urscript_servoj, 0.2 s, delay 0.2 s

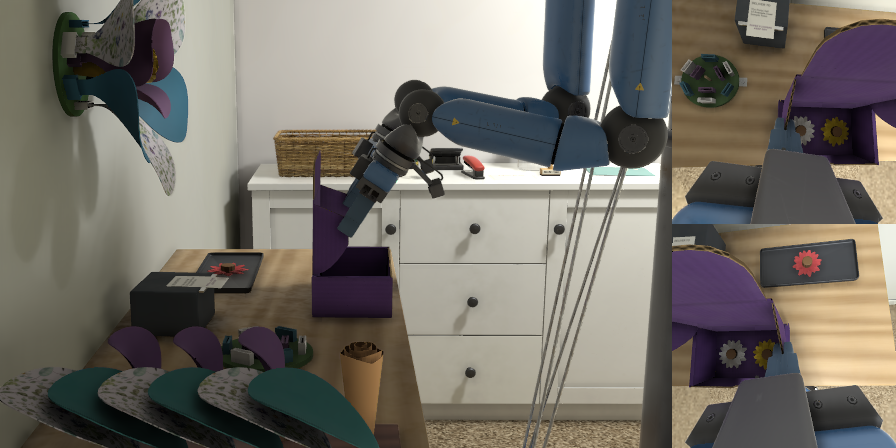R joints -15 -8 110 -6 -70 11, 489 -125 940, 53 4 -85, 9 -100 0, 2. L joints -19 -5 106 -5 -69 8, 503 86 938, 52 -10 -85, -20 -98 -1, 2. Torso joints 802. Base. Camera 560 1502 1253, -2 -98 -21, -100 3 0
servoj([-0.2688, -0.1469, 1.9178, -0.1038, -1.2207, 0.1854]) # right
rq_move(249) # right
servoj([-0.3346, -0.0866, 1.8531, -0.0803, -1.2093, 0.1357]) # left
rq_move(249) # left
set_torso([0.802])
set_base([0.000, 0.000, 0.0000])

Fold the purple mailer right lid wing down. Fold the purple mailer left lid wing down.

servoj([-0.4454, -0.2399, 1.8748, -0.4230, -1.0035, 0.6500]) # right
rq_move(246) # right
servoj([-0.4896, -0.1912, 1.8290, -0.3761, -0.9764, 0.5675]) # left
rq_move(246) # left
set_base([0.000, 0.000, -0.0002])
